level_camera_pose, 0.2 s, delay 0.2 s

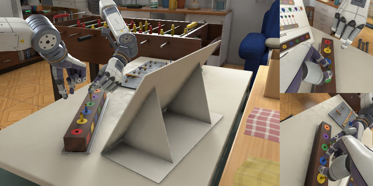R -217 314 738, 0 100 0, 30 0 95, 10, tips 15 29 124, 15 64 125, 6 43 74, -10 40 66, -22 39 60. L -163 343 828, -72 65 -24, -31 2 95, 0, tips 15 -36 124, 16 -54 126, 7 -43 67, -10 -41 60, -22 -40 54. Base. Camera 448, 0 40 92, 100 0 0
R446579435500600500530500595010t500500500i500500500m500500500r500500500l500500500 L459586457428565476469502595000t500500500i500500500m500500500r500500500l500500500 B500500500

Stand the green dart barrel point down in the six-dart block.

R446579435500600500530500595009m500500499 L459584457428565476470502595000t501493498i501508498m500500499
